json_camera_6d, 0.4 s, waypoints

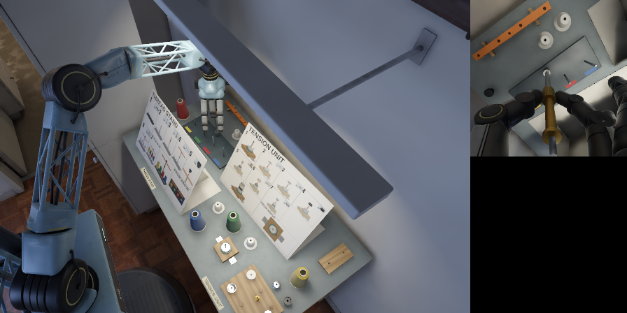R -84 -192 1302, 3 59 81, -3 81 -59, 15, tips 0 -20 175, 30 98 175, 0 18 178, -30 100 174. Base. Camera 1982, -2 -55 -83
{"arm": {"position": [-0.084, -0.192, 1.302], "rotation": [0.999, 0.008, -0.042, -0.031, 0.810, -0.586], "gripper": 0.015, "thumb": [0.000, -0.020, 0.175], "index": [0.030, 0.098, 0.175], "middle": [0.000, 0.018, 0.178], "ring": [-0.030, 0.100, 0.174]}, "base": [0.000, 0.000, 0.000]}

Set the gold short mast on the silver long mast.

{"arm": {"position": [-0.084, -0.192, 1.303], "rotation": [0.999, 0.009, -0.046, -0.034, 0.816, -0.576], "gripper": 0.016, "thumb": [0.000, -0.021, 0.175], "index": [0.030, 0.100, 0.174], "middle": [0.000, 0.020, 0.178], "ring": [-0.030, 0.102, 0.173]}, "base": [0.000, 0.000, 0.000]}
